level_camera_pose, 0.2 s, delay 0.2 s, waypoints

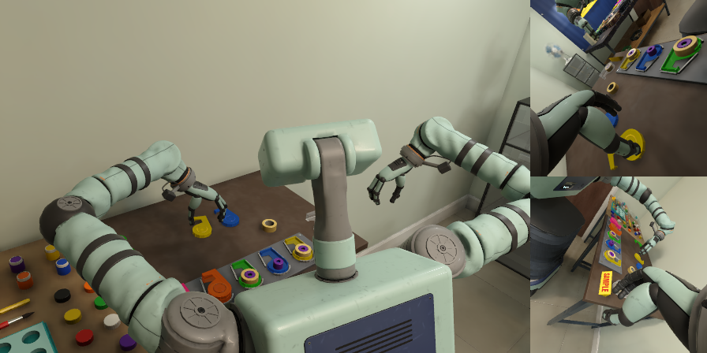R 345 567 920, 0 100 0, -98 0 -18, 30, tips 12 18 105, 18 61 105, 3 60 106. L -113 630 882, 1 100 -1, -95 0 -32, 60, tips 12 -3 105, 18 -76 105, 4 -76 106. Base. Camera 689, 3 49 87, 100 -6 0
R586642480500600500402500482030t500500500i500500500m500500500 L472658471501600499405500468060t500500500i500500500m500500500 B500500500

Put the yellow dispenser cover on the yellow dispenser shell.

R586642480500600500402500481031t500499500m501501500 L469661475500600500407500463060
